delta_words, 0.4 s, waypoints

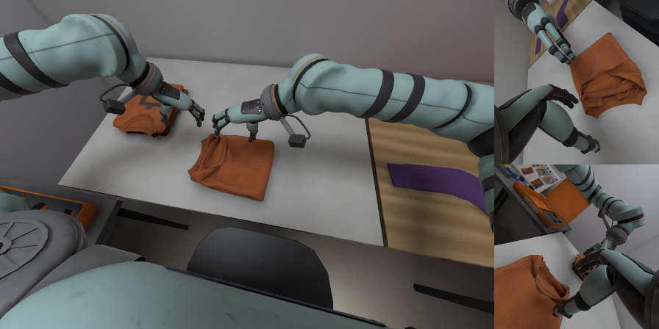R -45 328 238, -30 95 6, -95 -30 10, 70, tips 13 -2 105, 18 81 105, 3 81 105. L -187 339 293, -27 96 4, -95 -26 -17, 70, tips 13 2 104, 18 -81 105, 3 -81 105. Base. Head 12 52. Camera 1266, -4 90 43, 100 4 0

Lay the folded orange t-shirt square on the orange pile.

R right 139 down 11 away 40 tipaway 2 ccw 10 tipright 3 close 1t500501500i500500500m500500500 L left 7 up 11 near 10 tipaway 4 ccw 19 tipright 6 close 1t500500500i500501500m500501500 B500500500 E501499
